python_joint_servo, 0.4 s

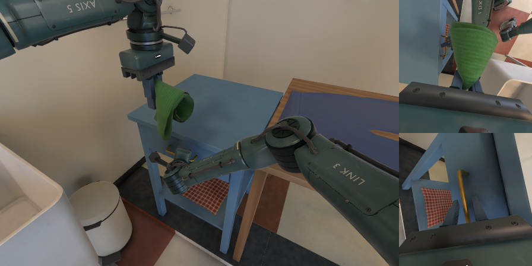R joints 79 5 -123 72 17 -66 45, 638 -47 700, 88 -13 -45, 39 -33 86, 31. L joints 112 5 -98 58 -68 97 -78, 534 11 989, 0 0 -100, -76 65 0, 13. Torso joints 265. Base. Camera 115 -16 1207, 78 -15 -61, -18 -98 0
right.servo_j([1.380, 0.091, -2.152, 1.252, 0.289, -1.151, 0.781])
right.gripper.move(0.031)
left.servo_j([1.959, 0.082, -1.713, 1.005, -1.191, 1.692, -1.361])
left.gripper.move(0.013)
torso.move(0.265)
base.move(0.000, 0.000, 0.000)

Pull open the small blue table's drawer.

right.gripper.move(0.000)
left.servo_j([1.959, 0.082, -1.712, 1.005, -1.191, 1.692, -1.365])
left.gripper.move(0.007)
